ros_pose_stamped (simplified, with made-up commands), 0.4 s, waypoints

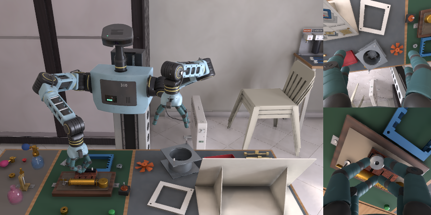R 524 -66 880, 0 -1 -100, -66 75 0, 20, tips 19 -18 130, 19 18 131, -19 7 126, -19 -4 126. L 452 331 1123, 0 0 -100, 0 -100 0, 112, tips 19 66 131, 19 -66 131, -19 -66 131, -19 66 131. Base. Camera 1536 478 1733, -88 -15 -45, -17 99 0
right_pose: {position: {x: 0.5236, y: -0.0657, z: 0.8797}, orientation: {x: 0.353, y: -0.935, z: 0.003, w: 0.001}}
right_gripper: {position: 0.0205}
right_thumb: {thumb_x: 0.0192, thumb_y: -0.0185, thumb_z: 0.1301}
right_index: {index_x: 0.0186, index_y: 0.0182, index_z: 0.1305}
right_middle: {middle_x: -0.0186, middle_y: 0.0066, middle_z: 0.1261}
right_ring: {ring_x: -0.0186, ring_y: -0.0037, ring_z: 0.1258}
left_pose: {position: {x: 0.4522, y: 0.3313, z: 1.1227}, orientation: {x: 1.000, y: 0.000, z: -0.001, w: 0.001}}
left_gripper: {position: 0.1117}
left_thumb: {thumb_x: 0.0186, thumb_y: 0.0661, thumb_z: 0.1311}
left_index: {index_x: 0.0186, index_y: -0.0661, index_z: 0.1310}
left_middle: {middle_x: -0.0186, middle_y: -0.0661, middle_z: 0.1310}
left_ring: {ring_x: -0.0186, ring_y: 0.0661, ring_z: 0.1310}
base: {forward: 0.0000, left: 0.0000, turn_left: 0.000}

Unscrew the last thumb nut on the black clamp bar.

right_pose: {position: {x: 0.5053, y: -0.0589, z: 0.8802}, orientation: {x: 0.787, y: -0.617, z: 0.002, w: -0.004}}
right_gripper: {position: 0.0060}
right_thumb: {thumb_x: 0.0188, thumb_y: 0.0037, thumb_z: 0.1206}
right_index: {index_x: 0.0186, index_y: -0.0145, index_z: 0.1122}
right_middle: {middle_x: -0.0186, middle_y: -0.0124, middle_z: 0.1148}
right_ring: {ring_x: -0.0186, ring_y: 0.0149, ring_z: 0.1136}
left_pose: {position: {x: 0.4525, y: 0.3324, z: 1.1221}, orientation: {x: 1.000, y: 0.000, z: 0.000, w: 0.001}}
base: {forward: 0.0002, left: 0.0002, turn_left: 0.000}
